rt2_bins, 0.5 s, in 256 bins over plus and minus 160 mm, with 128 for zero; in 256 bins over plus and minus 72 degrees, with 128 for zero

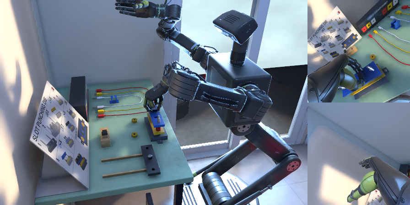R 469 -206 564, 85 51 17, 51 -86 2, 96, tips 15 -12 123, 21 106 124, 4 106 125, -13 107 122, -28 104 102. L 379 -65 110, -2 2 -100, -100 1 2, 21, tips 15 -25 124, 23 -62 126, 7 -61 126, -10 -43 56, -22 -42 51. Camera 608 1001 815, -18 -83 -52, -98 21 0

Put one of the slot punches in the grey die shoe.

0 128 128 128 128 128 128 0 128 128 128 128 128 128 128 128 128 128 128 128 128 128 128 128 128 124 128 128 128 237 127 137 130 129 123 130 128 124 130 128 128 128 128 128 128
